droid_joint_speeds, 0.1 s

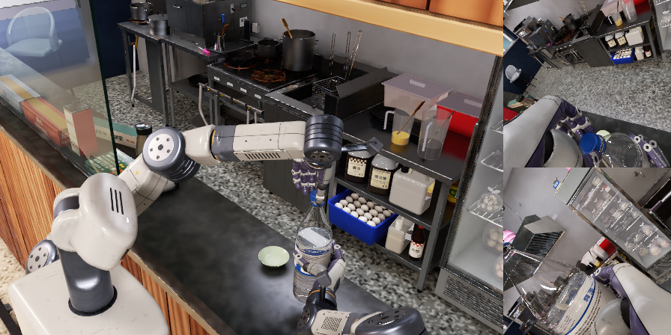R joints -54 141 30 125 139 52 60, 562 -66 146, 29 96 0, 96 -29 0, 76, tips 15 3 124, 21 94 126, 4 94 126, -13 94 121, -28 95 107. L joints 131 -12 -99 48 94 -112 97, 561 -68 306, 0 0 -100, -69 -73 0, 23, tips 16 -28 124, 20 -66 126, 4 -65 125, -12 -59 122, -28 -61 109. Torso joints 853. Base. Camera -165 -625 925, 58 62 -52, 73 -68 0

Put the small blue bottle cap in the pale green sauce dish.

[0.00, 0.00, 0.00, 0.00, 0.00, 0.00, 0.00, 0.37, 0.000, 0.000, 0.000, 0.000, 0.000, 0.000, 0.000, 0.000, 0.000, 0.000, 0.000, 0.000, 0.000, 0.000, 0.000, 0.00, -0.03, 0.00, -0.05, 0.00, 0.00, -0.03, 0.92, 0.000, 0.000, 0.000, 0.000, 0.000, 0.000, 0.000, 0.000, 0.000, 0.000, 0.000, 0.000, 0.000, 0.000, 0.000, 0.000, 0.000, 0.000, 0.00]
